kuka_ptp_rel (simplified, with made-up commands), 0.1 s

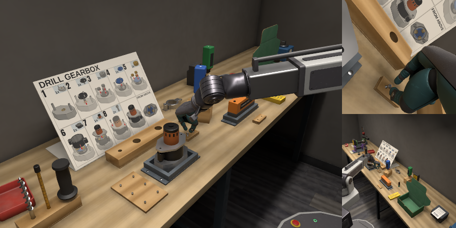R joints -21 81 117 -38 -65 49, 691 133 44, -10 -24 -97, 93 -37 0, 0, tips 16 38 120, 16 61 122, 6 36 86, -9 31 77, -18 32 69. Torso joints 693. Base. Camera 470 971 575, 29 -83 -48, -95 -32 -1

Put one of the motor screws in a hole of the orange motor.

PTP_REL {A1 -0.01, A2 -0.19, A3 0.1, A4 -0.06, A5 0.14, A6 0.14}
GRIP(0.7)
SET_thumb({thumb_x 0.3, thumb_y -3.3, thumb_z 0.0})
SET_index({index_x -1.1, index_y 3.1, index_z 1.4})
SET_little({little_x -0.6, little_y 0.7, little_z 2.1})
